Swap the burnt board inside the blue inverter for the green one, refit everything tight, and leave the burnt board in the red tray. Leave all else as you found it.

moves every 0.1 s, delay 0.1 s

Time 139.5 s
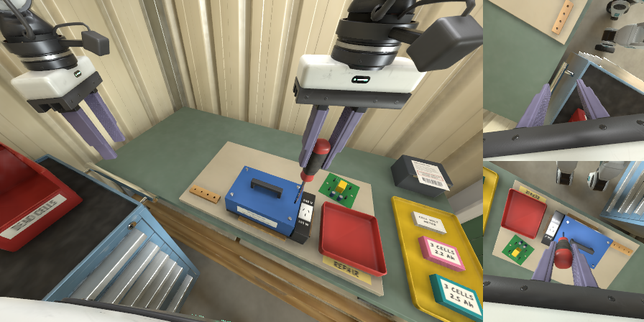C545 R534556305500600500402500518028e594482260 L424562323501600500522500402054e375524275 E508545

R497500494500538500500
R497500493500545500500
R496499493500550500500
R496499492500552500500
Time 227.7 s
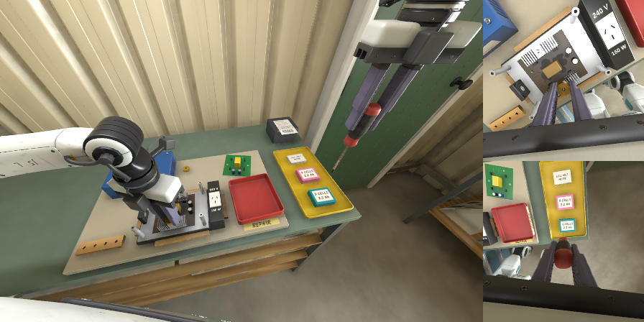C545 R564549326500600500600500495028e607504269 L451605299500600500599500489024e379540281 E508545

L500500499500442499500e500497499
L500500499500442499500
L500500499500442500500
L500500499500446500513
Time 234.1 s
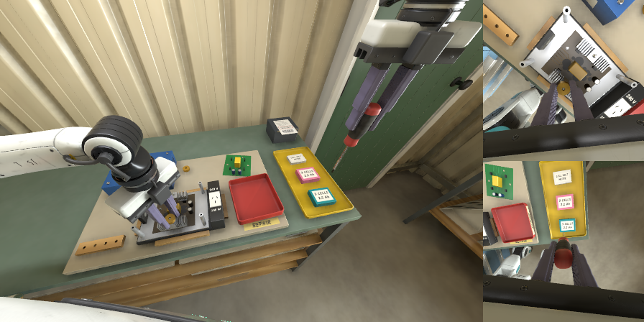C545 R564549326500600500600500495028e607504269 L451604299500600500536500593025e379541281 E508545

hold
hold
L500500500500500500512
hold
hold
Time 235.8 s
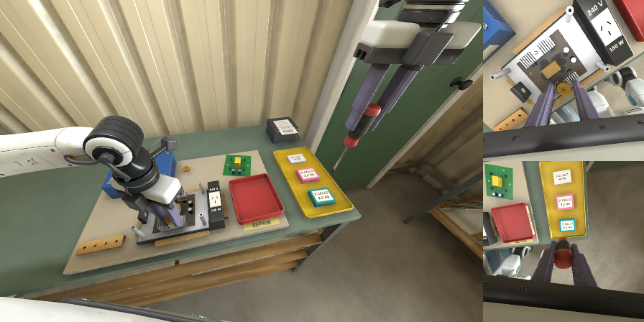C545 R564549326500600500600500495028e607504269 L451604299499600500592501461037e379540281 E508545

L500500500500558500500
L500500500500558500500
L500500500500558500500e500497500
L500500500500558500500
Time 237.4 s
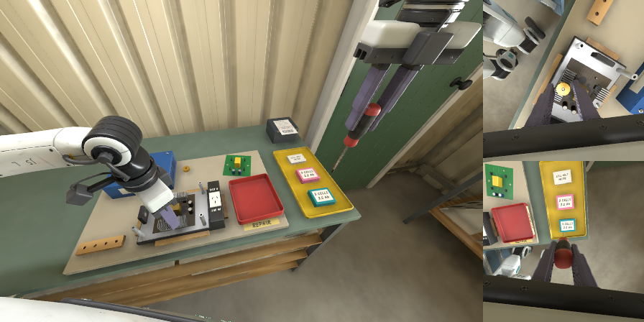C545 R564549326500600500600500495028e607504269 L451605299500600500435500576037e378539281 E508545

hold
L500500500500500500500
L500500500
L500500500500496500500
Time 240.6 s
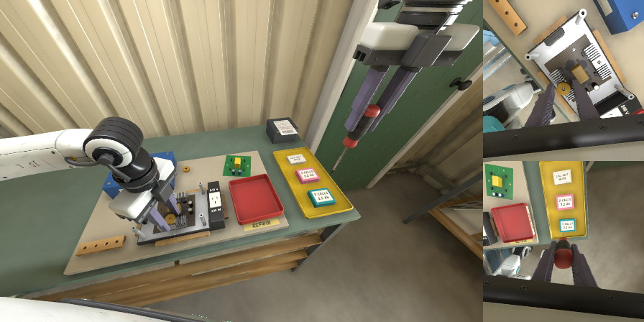C545 R564549326500600500600500495028e607505269 L451605299500600500526500596037e379542281 E508545

L500500500500525500500e501496501
L500500500500547500500
L500499500500556500500
L500500500500558500500
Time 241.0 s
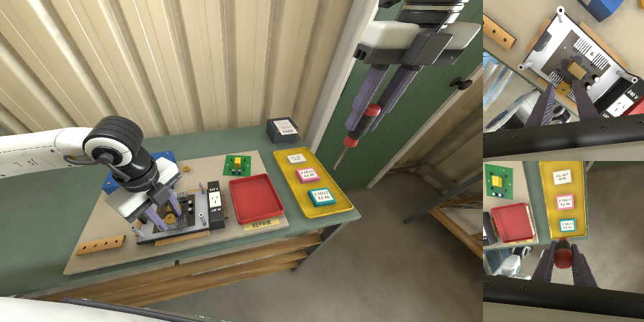C545 R564549326500600500600500495028e607504269 L451605299500600500559500580037e379541281 E508545

L500500500500559500500
L500500500500558500500e498498499
L500500500500558500500
L500500500500558500500
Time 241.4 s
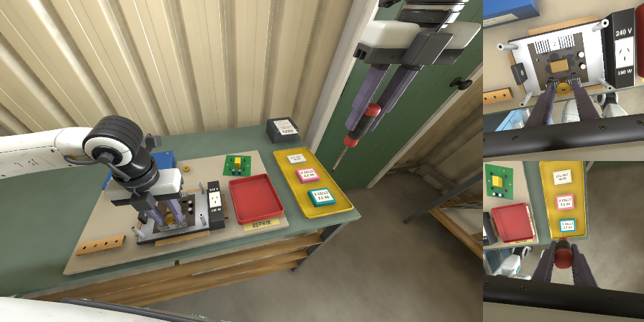C545 R564549326500600500600500495028e607504269 L451605299500600500600500504037e379541281 E508545

L500500500500558500500
L500500500500558499500e500498499
L500500500500559500500
L500500500500559500500
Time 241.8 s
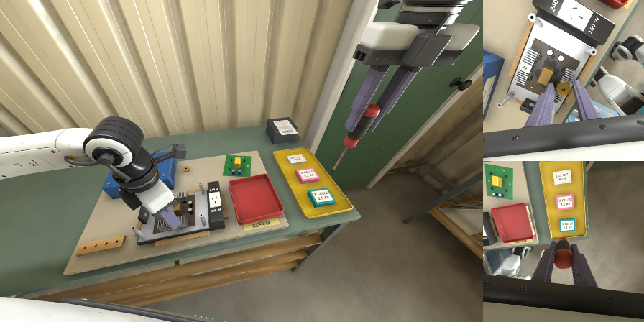C545 R564549326500600500600500495028e607504269 L451605299500600500566500425037e379541281 E508545

L500500500500558500500
L500500500500558500500e498498499
L500500500500558500500
L500500500500558500500
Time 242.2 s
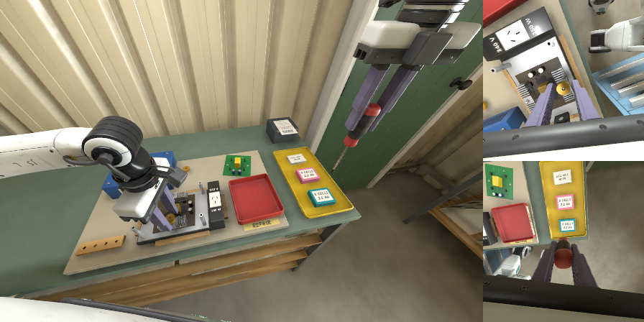C545 R564549326500600500600500495028e607504269 L451605299500600500483500402037e379540281 E508545

L500500500500558500500
L500500500500558500500e500498500
L500500500500558500500
L500500500500558500500
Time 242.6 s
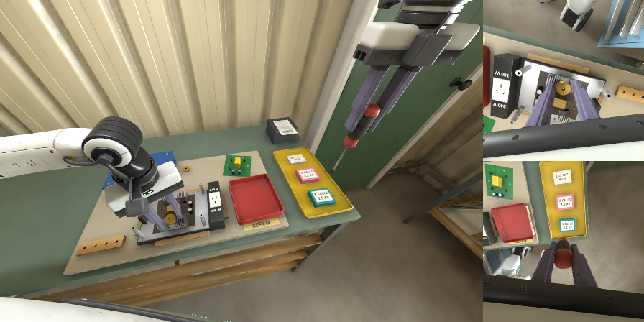C545 R564549326500600500600500495028e607504269 L452605299500600500408500462037e378540281 E508545

L500500500500558500500
L499500500500558501500e500498501
L500500500500559501500
L500500500500555500463
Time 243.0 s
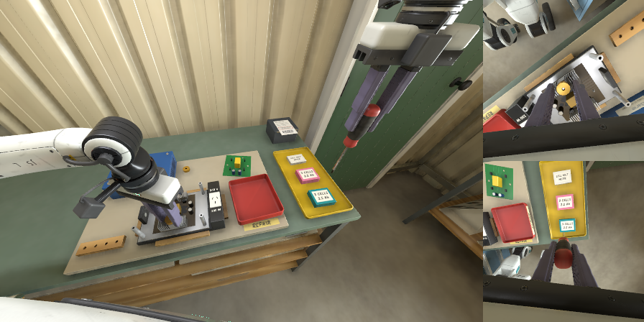C545 R564549326500600500600500495028e607504269 L451605299500600500407500537037e378540281 E508545

L500500500500533500500
L500500500500511500500
hold
hold
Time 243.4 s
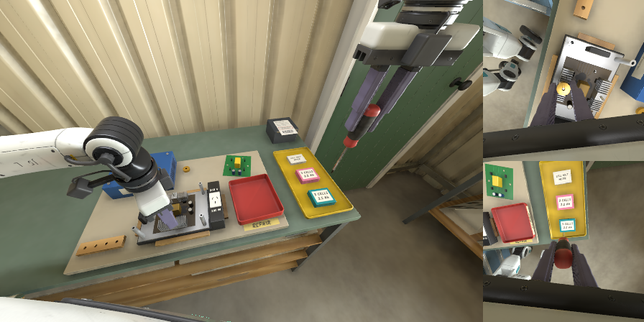C545 R564549326500600500600500495028e607504269 L451605299500600500439500579026e379540281 E508545

hold
L500500500500475500500
L500500500500450500500e500498500
L500500500500442500500
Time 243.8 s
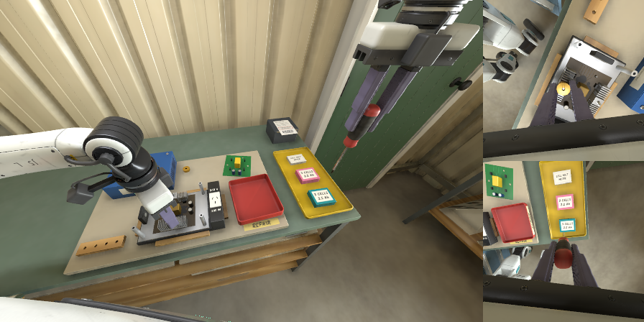C545 R564549326500600500600500495028e607504269 L451605299500600500420500560026e379540281 E508545

L500500500500442500500
L500500500500442500500
L500500500500442500500
L500500500500442500500e500498500
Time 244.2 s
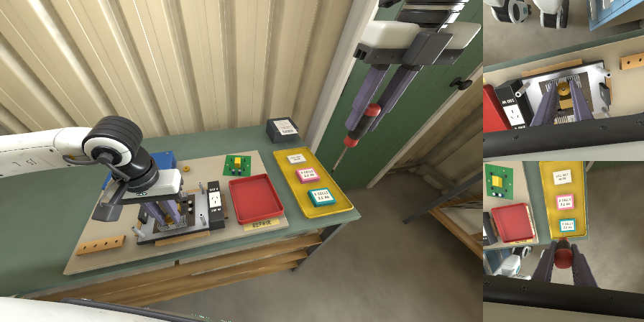C545 R564549326500600500600500495028e607504269 L451605299500600500403500476026e378540281 E508545

L500500500500442500500
L500500500500442500500
L500500500500442500500
L500500500500441500500
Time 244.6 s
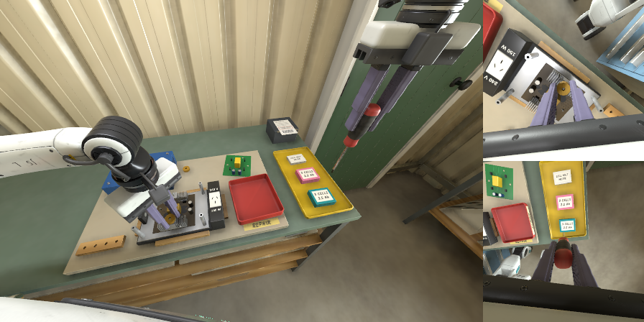C545 R564549326500600500600500495028e607504269 L452605299500600500468500405026e378540281 E508545

L500500500500441500500e499497500
L500500500500442500500
L500500500500442500500
L500500500500442500500
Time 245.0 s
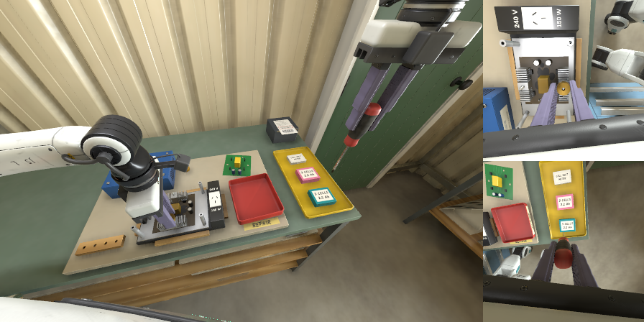C545 R564549326500600500600500495028e607504269 L452604299500600500544500410026e378539281 E508545

L500500500500442500500
L500500500500441500500
L500500500500441500500e498499499
L500500500500442500500
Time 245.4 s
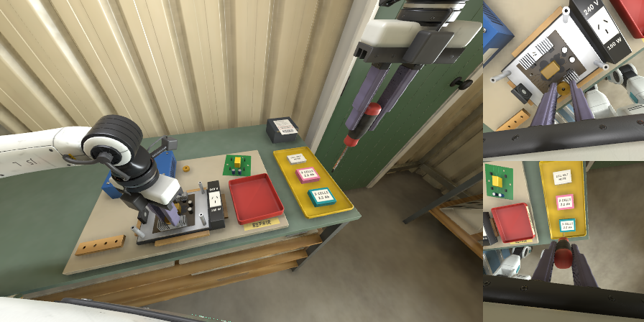C545 R564549326500600500600500495028e607504269 L452604299500600500598500478026e379541281 E508545

L500500500500442500500
L500500500500442500500
L500500500500442500500e499498500
L500500500500442500500
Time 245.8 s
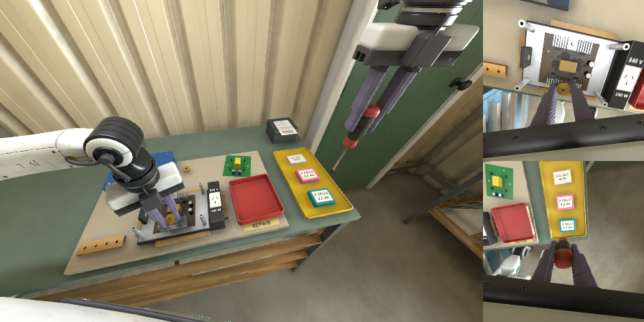C545 R564549326500600500600500495028e607505269 L451605299500600500579500562026e379542281 E508545

L500500500500445500512
L500500500500466500500
L500500500500489500500
hold
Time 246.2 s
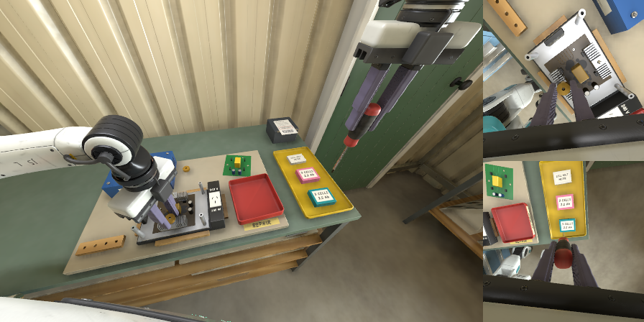C545 R564549326500600500600500495028e607504269 L451604299500600500526500596037e379541281 E508545

L500500500500504500500
L500500500500525500500
L500500500500547500500
L500500500500556500500e498498499
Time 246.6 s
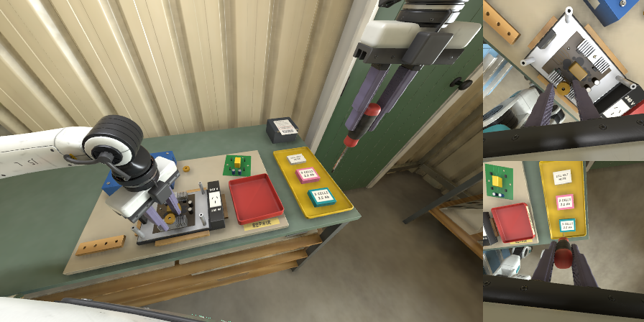C545 R564549326500600500600500495028e607504269 L451604299500600500551500586038e379541281 E508545

L500500500500558500500
L500500500500558500500
L500500500500558500500
L500500500500559499500e500498499
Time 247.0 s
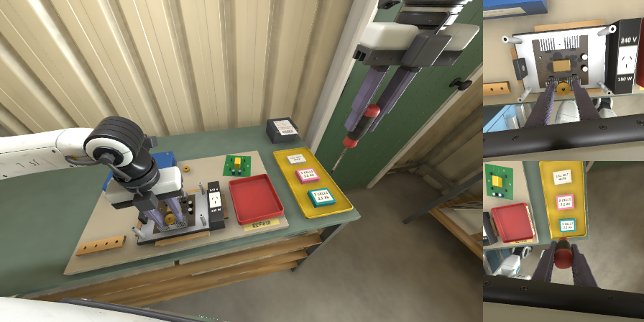C545 R564549326500600500600500495028e607505269 L451605299500600500599500516038e379541281 E508545

L500500499500559499500
L500499500500558500500
L500500500500558500500
L500500500500558500500e499496500
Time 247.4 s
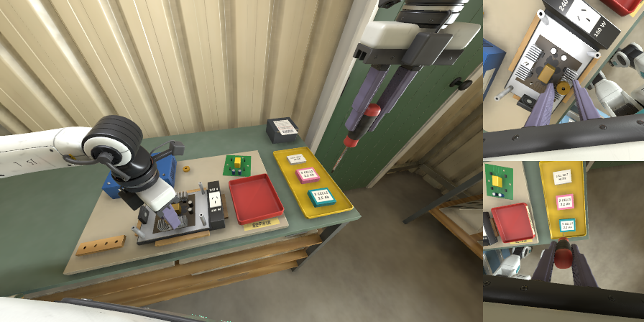C545 R564549326500600500600500495028e607504269 L452604299500600500574500433038e379541281 E508545

L500500500500558500500
L500500500500558500500
L500500500500558500500
L500500500500558500500
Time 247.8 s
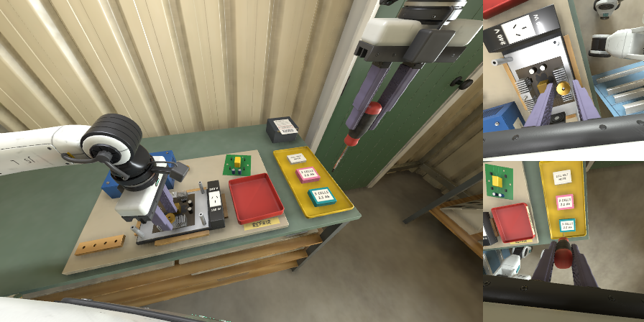C545 R564548326500600500600500495028e607504269 L451604299500600500494500400038e379539281 E508545

L500500500500558500500
L500500500500558500500e501498500
L500500500500558500500
L500500500500559500500
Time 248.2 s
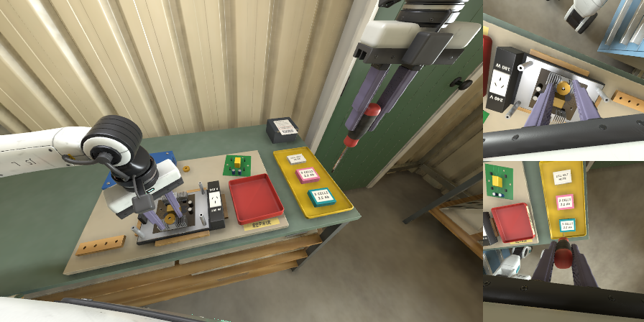C545 R564549326500600500600500495028e607505269 L452605299500600500419500442038e379541281 E508545

L500500500500559500500
L500500500500558500500e501496501
L500500500500558500500
L499500500500558500500
